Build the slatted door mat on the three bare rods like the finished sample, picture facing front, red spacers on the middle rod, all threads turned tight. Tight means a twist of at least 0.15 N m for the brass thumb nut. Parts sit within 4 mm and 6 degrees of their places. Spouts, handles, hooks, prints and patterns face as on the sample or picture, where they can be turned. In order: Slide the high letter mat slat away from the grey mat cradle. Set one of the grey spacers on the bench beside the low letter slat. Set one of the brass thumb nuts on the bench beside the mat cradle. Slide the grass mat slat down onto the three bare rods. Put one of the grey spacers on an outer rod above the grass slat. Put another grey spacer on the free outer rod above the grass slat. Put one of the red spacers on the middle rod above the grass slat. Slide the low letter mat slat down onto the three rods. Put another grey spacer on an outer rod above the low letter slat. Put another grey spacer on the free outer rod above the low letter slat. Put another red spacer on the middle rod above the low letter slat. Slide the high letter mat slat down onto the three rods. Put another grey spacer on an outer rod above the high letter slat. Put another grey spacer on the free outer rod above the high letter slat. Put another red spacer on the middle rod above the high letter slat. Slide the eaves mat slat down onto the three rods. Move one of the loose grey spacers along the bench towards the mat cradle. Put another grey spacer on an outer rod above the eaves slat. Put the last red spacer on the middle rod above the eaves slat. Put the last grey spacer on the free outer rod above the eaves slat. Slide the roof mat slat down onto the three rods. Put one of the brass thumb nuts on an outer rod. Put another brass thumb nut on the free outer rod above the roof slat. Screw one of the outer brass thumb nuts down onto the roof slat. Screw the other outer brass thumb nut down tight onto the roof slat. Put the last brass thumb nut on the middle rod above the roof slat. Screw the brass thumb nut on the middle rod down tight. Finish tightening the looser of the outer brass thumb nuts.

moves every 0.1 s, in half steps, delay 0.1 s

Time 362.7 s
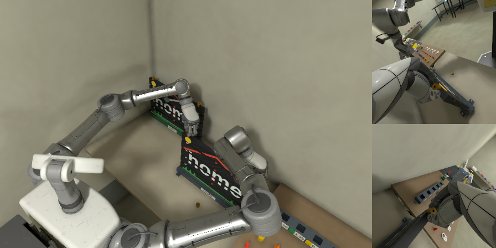C543 R582735426500600501589500453015t516533634i525564635m506565635r489546560e557672349 L512735490501600499459501591015t516466635i526434636m506437635r489454560e425695484

Ri500502500m500501500 L493498497t500500499m500498500
Rt500500499m500501500 Li500498500m500498500
Rt500497499i500504500m500504499 Lt500503499i500495500m500495500
Rt499496500 Lt499505500i500494500m500493500r500502505
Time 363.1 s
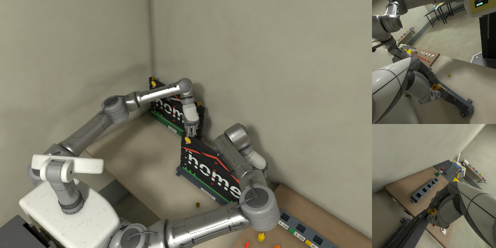C543 R582735426500600500586500449019t516532633i525567635m506567635r489546560e557672350 L512735490500600499463500593019t515468634i526432636m506433635r489454560e426695483

Rm500503500 L496498499502500500500i500496500r500503507
R496498499500494500500t500499500i500502500m500502500r500498505 L496498499502492500500t500502501r501503507
R496498501500478500500i500502500m500502501r500497507 L496498499500478500500t500499500r500501506
R498498500500454500500t500501500i500502500r500497507 L496498499500452500500r500500504e447498530
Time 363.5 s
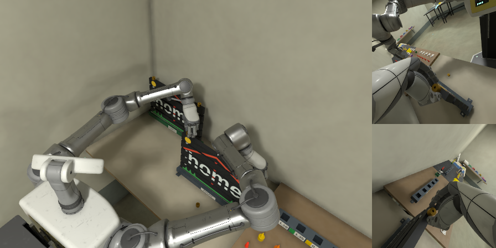C543 R582735426500600499588500452025t515529634i525570635m506571634r489545563e557673348 L512735490500600500460500591028t515472634i526428636m506428635r489457568e424695485

R498496498500422500500t500500501r500499506 L494496499502420500500
R495496497500400500500e509512412 L494496499502398498500e397472544
R495496497502394500500r500501503 L495496497499392496500
R495498497502396502500 L495496497499394496500e430438510
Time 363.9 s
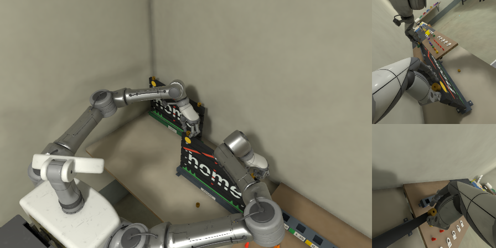C543 R582734426500600499600500508027t515529634i525571635m506572635r489543570e558675332 L512735490499600501416498554027t515471634i526428636m506428635r489457571e405689493

R498500498502398502500r500500501 L498500498500396498500
R500498500502402502500 L498500498500398498500
R498498500502402502500e493506450 L498498498502400498500
R498498498502400502500 L498498500502400498500
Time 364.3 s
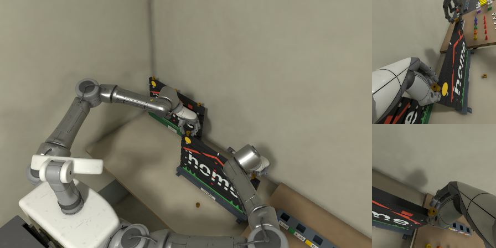C543 R582735426500600499570501572027t515529635i525571635m506572635r489543571e557678317 L512735490498600499402498482027t515471634i526428636m506428635r489457571e399675490

R498496498502402500500 L498498500502400498500
R498496500502404500500 L498498500502400498500
R498496502502404502500 L498496500502398500500e575476458
R496496501500400502500e518522553 L496498501502396502500
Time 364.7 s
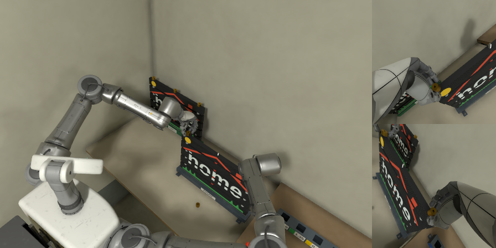C543 R582735426501600499498501600027t515529635i525571635m506572635r489543571e558678318 L512735490500600498445499417027t515471634i526428636m506428635r489457571e409670484

R496496501500394502500 L498496498502390502500
R494498499501392504500 L498498498502388502500
R494498501501390504500 L496498499502388502500e605510431
R492496502498388502500 L494498499501386504500
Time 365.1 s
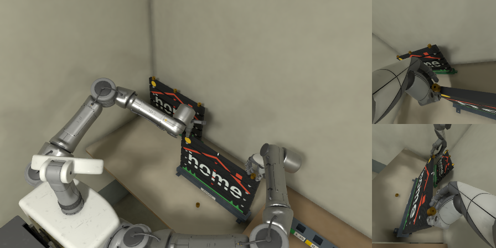C543 R582735426501600501436500577027t515529635i525572635m506572635r489543571e562685334 L512735490501600499511499401027t515471634i526428636m506428635r489457571e427668473

R492496502498402500500t501504500i500499501m501497500e501522621 L495496497501400504500t500497500i500504499m500502500e595518423
R492498500498428500500t501506500i500497501m501495500e497514593 L495496495501428504500t501496500i500506499m500504500e575506425
R493496497498458500500t501506500i500496500m500495500 L495494495502458502500t501496500i500505500e551500443
R493496495498482500500t500502500i500496500m500498500 L495494495502482500500t500501500i500504500m500504500
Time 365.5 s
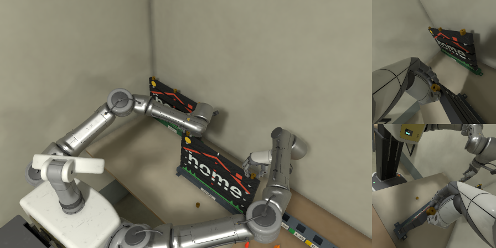C543 R582735427500600501403500526020t516533635i526570636m507568635r489543571e562687350 L512735490500600499567499426021t515469634i526433635m506430635r489457571e441669460

Rt501508498i500496499m500498499r500500499 L495494497502494500500m500504500
Rt502516494i499493497m500494497r500500497 Lt501492498i499503499m500503499
R496498501t502519493i499493497m499493497 L496500501t502479494i498508497m500507497r500499497
Rt502519493i499493497r500500497 Lt504468488i497513495m500512494r500500497
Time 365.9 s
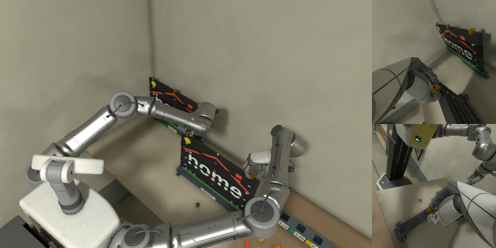C543 R582735426500600501402500522013t516536634i526566635m507564634r489543569e562688351 L512734490500600500571500429014t516466634i525436635m506435634r489457570e442669459

Rt502523491i498489496m499493497r500500497 Lt504466486i498515494m499514493r500500497
Rt502525490i498487496m500492496r500500497 Lt503468486i498515494r500500497
Rt502527490i498486496m500491496r500500497 Lt503470488i498514495r500500497
Rt502526489i498486495r500501497 Lt502474489i497511496m500513494r500499497
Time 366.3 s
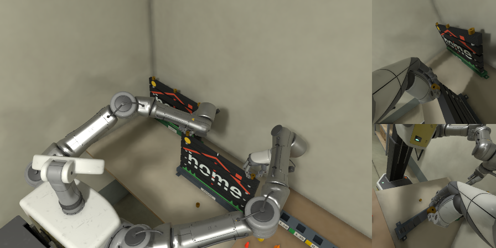C543 R582735426500600501402499522012t516537633i526567635m506563633r489543566e562688351 L512735490500600500571500429010t516463633i526439634m505435634r489456566e442669459

Rt502525490i497486495r500501497 Lt501477491i498508497m501511495r500499497
Rt501522492i497488496m500493497r500501497 Lt501480493i498507498m501508497r500499497
Rt501518494i498490497m500495498 Lt500488497i499504499m500505499r500500499
Rt501517494m500496498r500501498 Lt500499500i500501500m499501500r500501502
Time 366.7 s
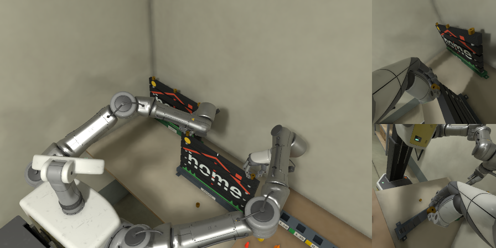C543 R582735426500600501402499522012t516537634i525566635m507563633r489545562e562688351 L512734490500600500571500429012t516464634i526438635m507434634r489455563e442669459

Rt500516494i499491497 Lt500500499i500500499m499500500
Rt500515495i498492497m500497498r500502499 Lt500500499m500499499
Rt500514496m500497499 Li500499499
Rt500517494i498491497m500496498 Lt500499500i500499500m500498500
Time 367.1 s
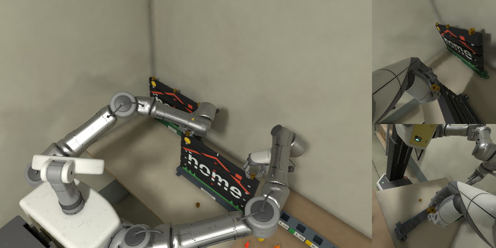C543 R582735426500600500402500522013t516536634i526566635m507563633r489546560e562688351 L512735490500600500571500429015t516467634i526437634m506434634r489456565e442669459

Rt501519493m499495498 Lt500502499i500495500m500495500
Rt501519493 Lt499507500i500488501m500491501r500500503
Rt501519493i498490497 Lt498512500i500486501m501488501r500500505
Rt501520493m500495498 Li500489501r500500505
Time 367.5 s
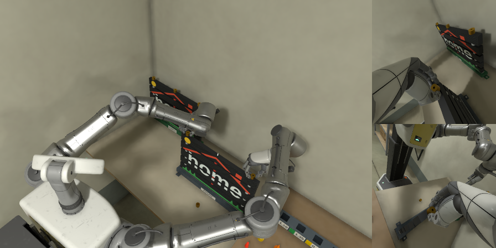C543 R582735426500600500402500522012t516536634i525566635m506563633r489547560e562688351 L512735490500600500571500429032t515474634i526426635m506425635r489456568e442669459

Rt501520493 Lt499505501m501496501
Rt500519493 Lm500499500r500500502
Rt500519494 Lt500499500
Rt500518494
Rt500518494
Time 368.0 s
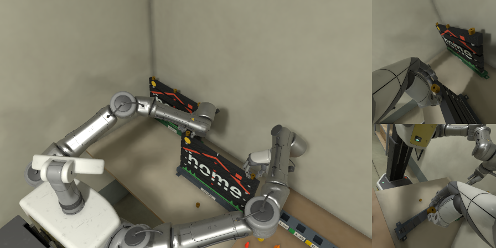C543 R582735426500600500402500522012t516536634i526566635m506563633r489547560e562688351 L512735490500600500571500429041t514478634i526421635m506420635r489456571e442669459

Rt500518494i499491497m500496498
Rt500517494
Rt499517494
Rt499516495m500497499 L493498497
Rt499516495 L493498495
Rt499516495 L493498495
Rt499516495i498492498
Rt499516495 L495498497
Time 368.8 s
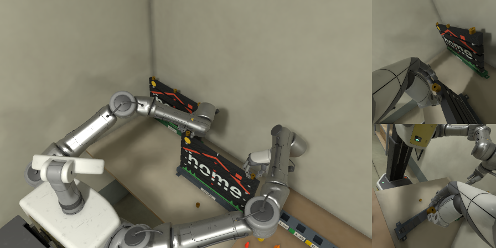C543 R582735426500600500402500522013t516536634i525566635m506563634r489547560e562688351 L512735489500600500571500429041t514478634i526421635m506420635r489456571e442668459

Rt499515495 Lt500499500m500501500
Rt499515495m500497499 Lt501496500i500504500m500505500
Rt499514496i499493498m500498499 Lt501492500i500507500m500508500
Rt498513496 Lt502490500i500510500m500510500
Rt498513496 Lt502490500i500511500m500511500
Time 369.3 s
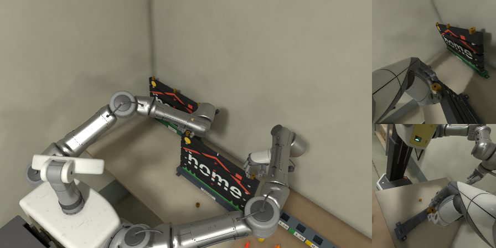C543 R582735426500600500402500522013t516536634i525566635m507563634r489547560e562688351 L512735489500600500571500429027t515471634i526428635m506428635r489456571e442668459

Rt498513496i499494498 Lt500498500i499501500m500502500
Rt498512496 Lt501487496i499506498m500506497r500500498
Rt498512496 Lt502476491i498511496m500511495r500500497
Rt498512496 Lt504466485i498517494m499517492r500500497
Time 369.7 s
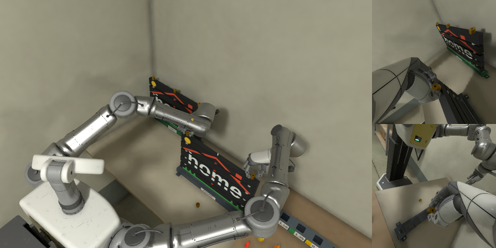C543 R582735426500600501402499522013t516535634i525566635m507563634r489547560e562688351 L512735489500600500571500429013t516464633i525434634m507436633r489456569e442668459

Rt498514496i499493498 Lt503468486m499514494r500500497
Rt498515495m500497499 L494496501t503469486r500500497
Rt498516495 Lt503469486i497516494m500509496r500500497
Rt498516495i499493497 Lt503471488m500507497r500499497
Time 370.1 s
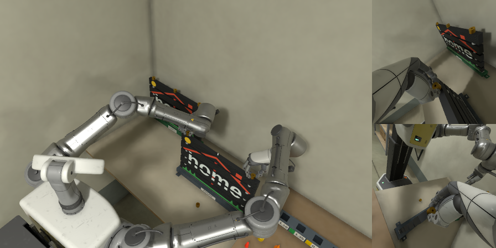C543 R582735426500600501402499522013t516535634i525566635m507563634r489547560e562688351 L512735489500600500571500429010t517463633i526434634m505439633r489456566e442668459

Rt498515495 Lt502474489i497514495m501506497r500499497
Rt498515496 Lt502476491i497513496m501505498r500499497
Rt498516495 Lt501479492i498512496m501504498r500499497
Rt498518494i499492498m500496498 Lt501481493i498511496m500503499
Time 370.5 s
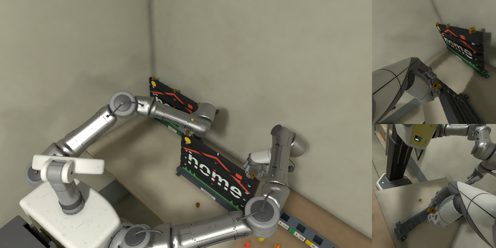C543 R582735426500600501402500522013t516535634i526566635m507563634r489547560e562688351 L512735489500600500571500429010t516463633i526433635m506439633r489455562e442668459

Rt498517494m500497498 Lt501485495i498509497m500502499
Rt498516495 Lt500494498i499503499m500501499r500500501
Rt498515495i498493498 Lt500499500i500499500m500501500
Rt498515495m500498499 Lt500500499m500500499
Rt498515495 Li500499500m500499500
Rt498515495 Lt500500499i500499500
Rt498515495 Lt500501500i500497500m500497500
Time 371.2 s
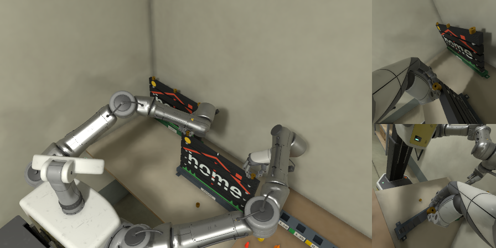C543 R582735426500600501402500522013t516535634i525566635m507563633r489547560e562688351 L511735489500600500571500429015t516466633i526432635m506438633r489455562e442668459

Rt497515495 Lt499506500i500493500m500490501r500501502
Rt497515495 Lt498511501i500490501m501484502r500501505
Rt497515495m500497499 Lt498512501i500490501m501485502r500501506
Rt497515495 Lt499507501i500494500m501492501r500501506
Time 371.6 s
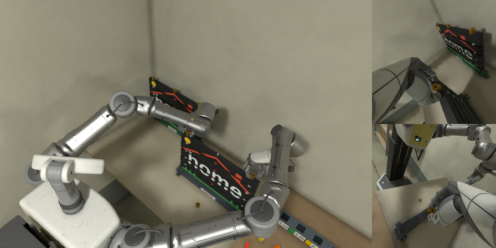C543 R582735426500600500402500522013t516536634i525566635m507563633r489547560e562688351 L511734490500600500571500429037t514476634i526422636m507423635r489456567e442668459

Rt497515495 Li500498500r500501504
Rt497515495 Li500501500
Rt497515495 Li500501500r500500501
Rt497515495 Lr500500501
Rt497514495
Rt497514495
Rt497514495
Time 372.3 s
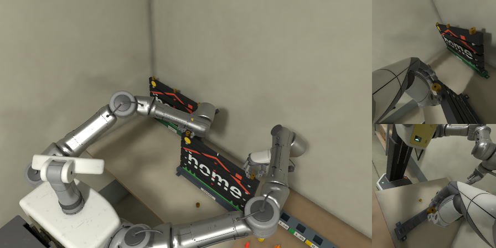C543 R582735426500600500402499522013t516536634i526566635m507563634r489547560e562688351 L511734489500600500571500429041t514478634i526421635m507420635r489457571e442668459

Rt497516495i499492497
Rt497517495 Lt500498500i500501500m500501500
Rt497518494i499491497m500495498 Lt501495500i500505500m500504500
Rt497518494 Lt501492500i500508500m500508500
Rt497517494 Lt502490500i500510500m500510500
Rt497517494m500496498 Lt502490500i500510500m500511500
Rt497516495m500496499 Lt500493498i499504499m500503499r500500499
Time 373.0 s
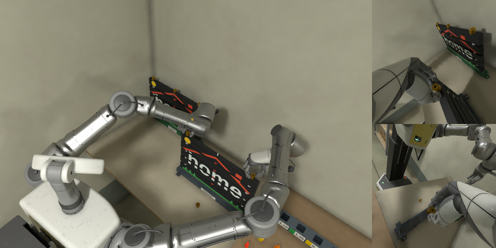C543 R582735426500600501402500522012t516536634i526566635m507563634r489547560e562688351 L511734489500600500571500429020t516468634i526432635m507431635r489457571e442668459

Rt497516495 Lt500501500i500501500m499500500r501500500
Rt497516495 Lm500502500
Rt496515495i498492497m499497498 Lt501491498i499505499m500505499r500500499
Rt496514496i498492498 Lt502477492i498511496m500511495r499500497
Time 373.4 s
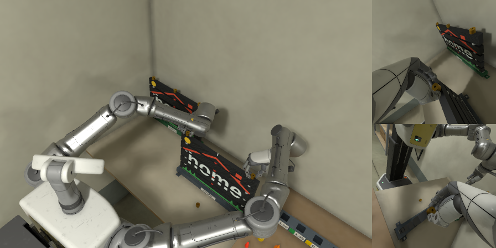C543 R582735426500600501402500522013t516536634i526566635m507563634r489547560e562688351 L511734489500600500571500429017t516467634i526433635m507434635r490457571e442668459

Rt496514496m500498499 Lt504465485i497517494m499515493
Rt496515495m500497499 Lt503468486r500500497
Rt496515495 Lt503469487m499512495r500500497
Rt496513496i499493498m500497499 Lt503471488r500500497
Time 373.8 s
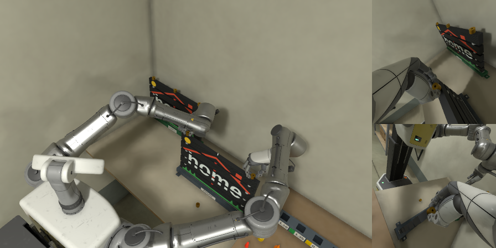C543 R582735426500600501402500522013t516536634i525566635m507563634r489547560e562688351 L511735489500600500571500429012t516464633i525435635m506437634r489457567e442668459

Rt496512496m500498499 L496498501t502474490i498514495m500509496r500499497
Rt496512496 Lt501478492i499512496m500508497r500499497
Rt496511497i499494498 Lt501481493i499510496m500506497r500499497
Rt496512497m500499500 Lt501483494i499509497m499505498r500499497
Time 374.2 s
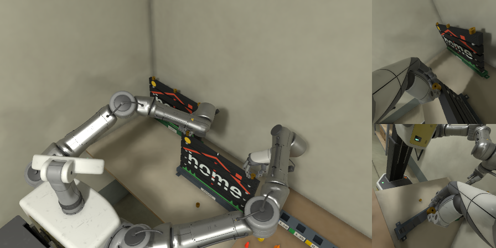C543 R582735426500600501402500522013t516535634i525566635m507563634r489547560e562688351 L512735489500600500571500429012t516464633i526435635m507437634r489456563e442668459

Rt496512497 L496498499t500485495i499508497m500504498
R496498499500502500500t496512496i499495498 L496498499500502500500t500486495r500499498
R496498499500514500500t496511496 L496498499500514500500t500485495m500504498r500498499
R496498499500534500500t497509497i499495498 L496498501500532500500t500484495i498509497m499505498
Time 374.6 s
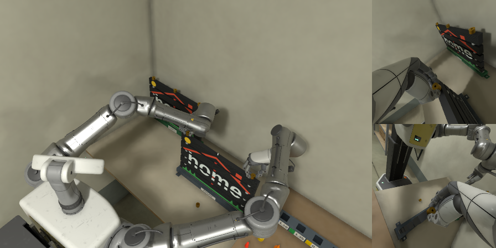C543 R582735426500600500403499526013t516535634i525566635m507563634r489547560e562688350 L512735490500600500568500427013t516464633i526434635m507436634r489454560e441668459

R493498497500568498500t497511497 L496498501500564500500t501480493i498511496m499507497
R495496497500600498500t497515495i499494498m500497498e500480400 L496498499500594498500t501478492i498512496m500508496e433466546
R495496497500618500500t498518494i499493498m500496498 L495496497500610498500t501477492i498513496
R493496497502620500500t498518494 L495496497500612498500t501478492
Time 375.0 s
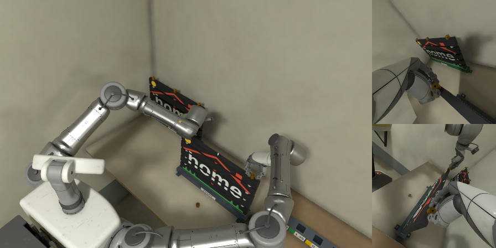C543 R582735426501600498437502578013t516535634i525565635m507563634r489547560e561684332 L511735490499600500515500401012t516464633i526434635m507436634r489453560e427661468

R494496499504614499500t498518494i499492497e480472412 L498498498500604498500t501479493e417500560
R496498501504604499500t497518494 L500498500498596498500t500481493i498513496m499508497
R494496501504598499500t497518494 L500498498498590498500t500482494i498512496
R494496501504596499500t497518494i498493498 L500498498498590498500t500483494i498511496m500507497e437526545
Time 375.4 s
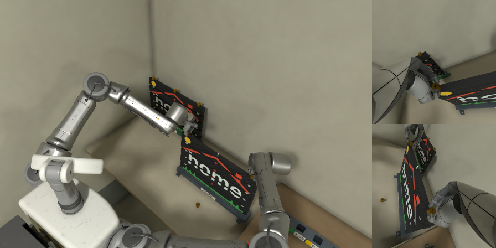C543 R582735426500600498509502600013t516535634i526565634m507563634r489547560e558679317 L511735490499600500446500416012t516464633i526434636m506436634r489453560e410662480

R494496501504596499500t498519494 L499498496498590498500t500485495m500506498
R494496501502600498500t498519494 L499498494498592498500t499485495i498510497
R495496503502604498500t497518494 L499498494498596498500t499485495m500505498
R495496505502604498500t497518495e509488566 L501498494498596498500t499486495i499509497
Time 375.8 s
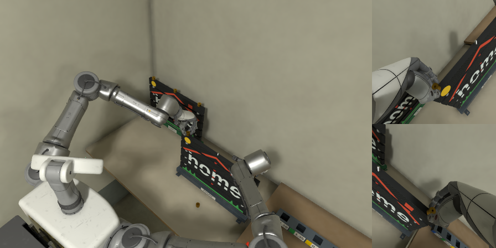C543 R582735426499600499572501569013t516535634i525565635m507563634r489547560e558679318 L511735490499600501405499468013t516464634i525434635m506436635r489453560e399668487

R497496505502602498500t497517495 L501498494498594498500t499486496e501580533
R497496503500604498500t497516495m500497499 L501498494498596500500t499486496e522614534
R497496503500608498500t497515495i499494498 L497500495498600500500t499485495
R497496503498606498500t498510497i500496499m500498499 L496500493496604501500t499485495i498506498m500504498
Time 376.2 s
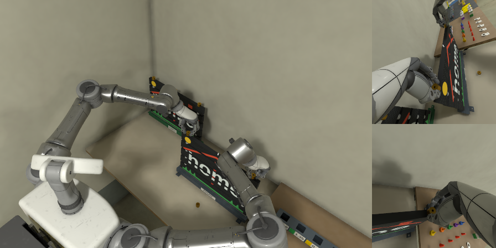C543 R582735426499600501600501501013t516535634i525565635m507563634r489547560e559675334 L512734490500600502407499536013t516465634i526436635m506436634r489453560e402686493

R496496501498584498500t499503500i500499500m500499500 L496498493497610503500t499486495
R496496501498554498500t500499500i499500500m500500499 L496498491497608503500t499490497i499504499m500503499
R498496498500526498500i499500500m500500499 L495498489497582503500t500497500i500502500m500501500
Rt500499500i500501500m500501500 L495498489498552502500t500500501i501500500m500499500
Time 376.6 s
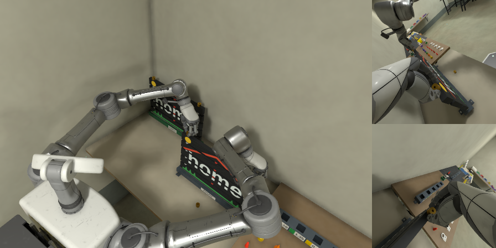C543 R582735426500600500591500459017t515532635i525566635m507564634r489547560e558675346 L512734490501600500452500588014t516466634i525436635m506437634r489453560e420695487

Ri500502500m500501500 L494498491498526502500t500499500
Rt500498499i500504500m500503500 Lt500499499i500498500m500498500
Rt499496499i500505500m500506500r500498503 Lt500499499
Rt500497499m500506501r500499505 Lt500501499i500496500m500496500
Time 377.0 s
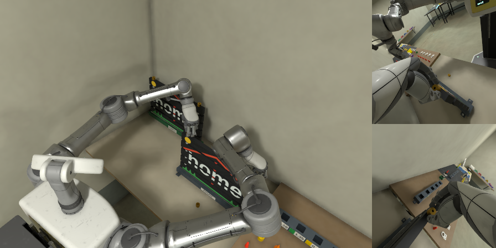C543 R582734426500600500591500459022t515530634i525570635m507568634r489546561e558675347 L512734490501600500463501593018t515468634i526434635m506434634r489453560e425695484

Ri501502500r500499506 Lt500502499i500496500m500496500
Rr500499506 Lt500502499
Rr500499505 L495498495t500502499
R498498498r500498504 Le509494494
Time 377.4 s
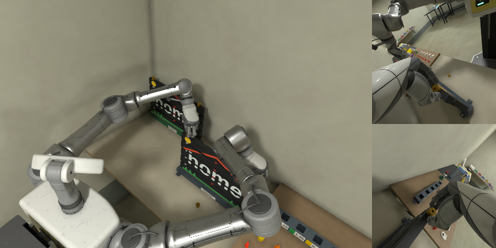C543 R582735426500600500591500459027t515529634i526572635m507572635r489544569e558675347 L512734489500600500463500593025t515471633i526430635m506430634r489453560e425695484

hold
Lt500499500
Rr500500501
hold
R496498499500490500500 L496500499502490500500t500498501
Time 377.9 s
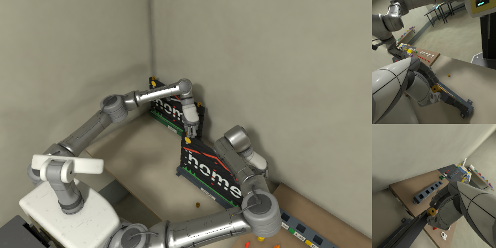C543 R582735426500600500591500459027t515529634i526572635m507572635r489543571e558675347 L512734489500600500463500593025t515472633i526430635m506430635r489453560e425694484

R496498499500474500500e501498485 L495500497502472500500
R496496499500444500500 L496498499500442500500
R496496499500408500500 L496496499500408500500
R495498497500390500500 L496496499500392498500e399462535
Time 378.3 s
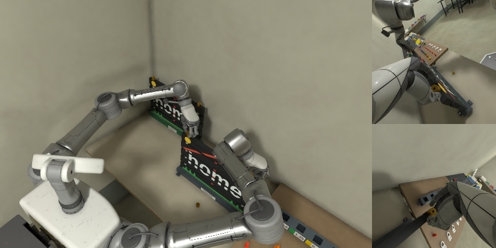C543 R582735426499600499600500497027t515529634i526572635m507572635r489543572e559675337 L512735489498600501429498571024t515470634i526430635m506430635r489453560e412693490

R497496497502390500500e497514406 L497496497501390496500i500499500m500499500r500502503
R498496498502394500500 L497496497501394496500i500498500m500498501r500501505
R498498500502396502500 L498496498499398496500t500501500r500501506
R498498500502400502500 L498498498500400498500r500501506
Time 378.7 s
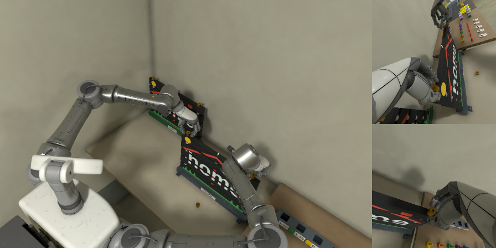C543 R582735426500600498574501567027t515529634i526572635m507572635r489543572e558678319 L512734489499600500400499502025t515470634i526429635m506429635r489454565e399678491

R498498500502400502500 L498498500500402498500r500501505
R500496498504402501500 L498498498502402498500r500502504
R500496498502404502500 L498498498502402498500
R498494500502404502500 L498498500502404500500
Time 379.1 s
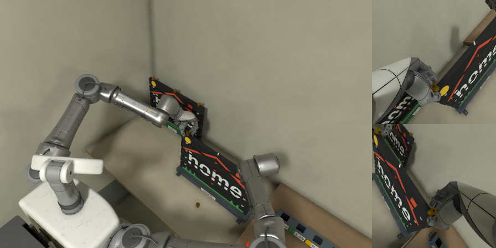C543 R582735426501600499512501599027t515529634i526572635m507572635r489543572e558679316 L512735489500600499423499437026t515471634i526428635m506428635r489457571e403670487

R495494503502402502500e523534554 L498498500502404500500e577476458
R494498501500394502500 L498498500502394502500
R496500499498386502500 L498496498502386502500
R496496501500380502500 L498496498502380502500e611502427
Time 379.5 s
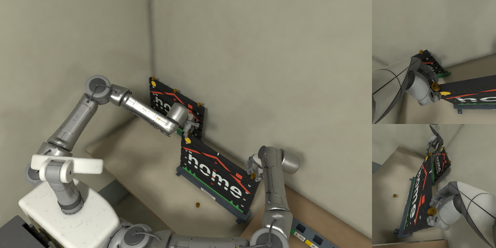C543 R582735426501600500433500574027t515529634i526572635m507572635r489543572e562686329 L512735489501600499497499400026t515471634i526428635m506428636r489457571e419667477

R492496502500382502500i500499500m500499500 L496496499502382502500t500498500i500501500m500502500r500500501
R492496500498406502500t500503500i500496500m500496500 L495496497502406502500t501495500i500504500m500505500
R492498500496438501500e495512587 L493496495501438504500m500505500
R492496500498468500500t500503500i500496500m500496500e493500551 L493496497500470502500t501495500i500504500m500505500
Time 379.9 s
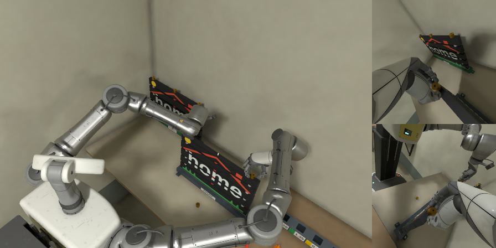C543 R582735426500600501403500524021t515531634i526568635m507568635r489543572e563690349 L512735489500600499554499416018t516466634i526431635m506433636r489457572e435669466

Rt500503500i500496500m500496500e496500528 Lt500499500i500501500m500501500
R495496497 Lt501489496i499505498m500505497r500500498
Rt500501500i500499500m499500500 L497498497500500502500t502480493i498509497m500509496r500500497
Rt501511497i499495498m499496498r500500498 Lt502479492i498511496m500510495r500500497
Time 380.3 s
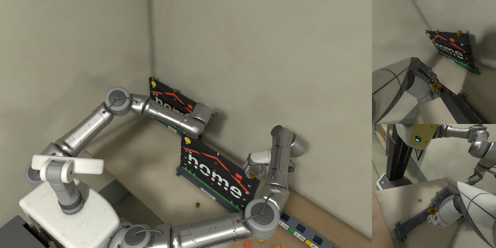C543 R582734426499600501402499522017t516532634i526566635m507565635r489543572e562690351 L512735489500600500555500416013t516463633i526432635m506436634r489457570e437670465

Rt502523492i498489496m499490495r500500497 Lt501480492i498512496r500500497
Rt503530488i497486495m499487494r500500497 Lt501485495i498510497m500506497r500500497
Rt503529488r500500497 Lt500486495r500500497
Rt503529489i498486495m500488495r500500497 L496496501t500486495r500499497
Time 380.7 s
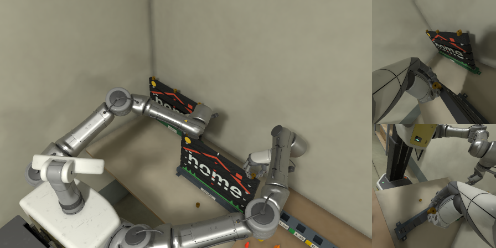C543 R582735426499600501402499522012t516536633i525564635m505563634r489543568e562690351 L512735489499600500555500416012t517462633i525432635m507436634r489457566e437670465

Rt502527489m500489495r500500497 Lt500486495i499509497r500499497
Rt502525490i498487495m500490495r500500497 L496496501t500487495m499505497r500499497
Rt501521492i498490496m500492496r500501497 L496496501t501484494i499509497m499506497r500499497
Rt501518494i498492497m501493497r500501497 Lt500487496i499508498m500505498
